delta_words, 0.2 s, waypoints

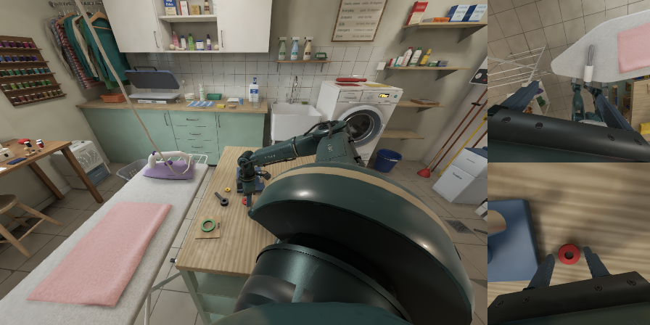R 14 545 529, 0 100 0, 21 0 -98, 56. L -515 138 -149, 0 100 0, 53 0 85, 110. Base. Head -58 33. Camera 565, 0 55 84, 100 0 0

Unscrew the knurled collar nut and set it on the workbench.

R up 37 away 3 cw 3 open 10 L right 0 B500500500
